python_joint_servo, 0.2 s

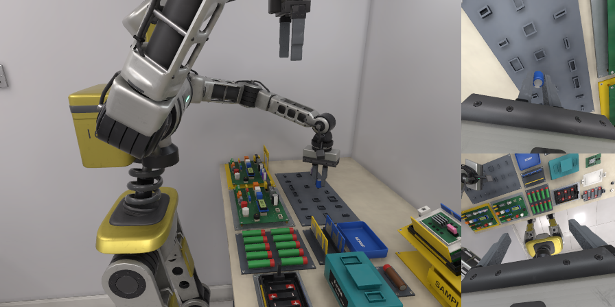R joints 148 16 -107 85 -35 98 -115, 339 -37 497, 0 0 -100, 0 -100 0, 110. L joints 76 38 -93 76 -99 76 96, 518 230 59, 1 1 -100, -83 55 0, 18. Torso joints 473. Base. Camera 197 -693 523, 2 94 -35, 100 -3 -3
right.servo_j([2.589, 0.285, -1.860, 1.487, -0.615, 1.716, -2.013])
right.gripper.move(0.110)
left.servo_j([1.326, 0.666, -1.631, 1.334, -1.725, 1.320, 1.679])
left.gripper.move(0.018)
torso.move(0.473)
base.move(0.000, 0.000, 0.000)

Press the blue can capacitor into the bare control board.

left.servo_j([1.339, 0.706, -1.662, 1.496, -1.739, 1.315, 1.349])
left.gripper.move(0.000)
